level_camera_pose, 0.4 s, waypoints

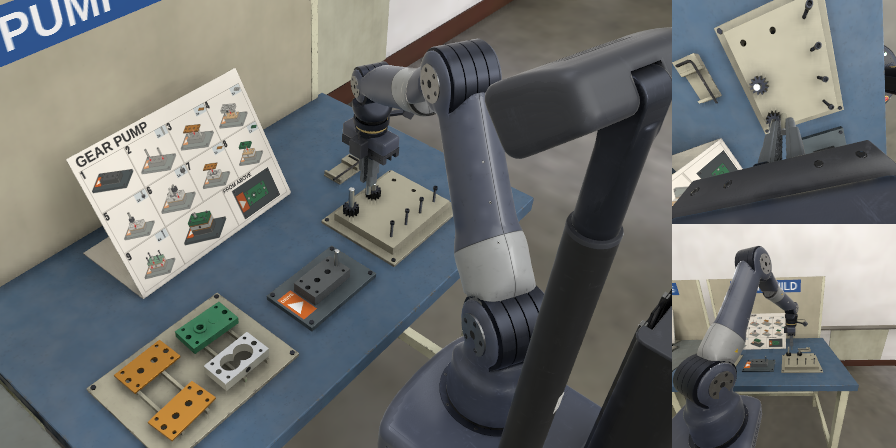R 81 953 1185, 0 100 0, 72 0 -70, 8. Base. Camera 1081, 1 67 74, 100 -2 0
R520738546500600500572500430008 B500500500

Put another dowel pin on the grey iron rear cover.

R501738510500600499572499430000
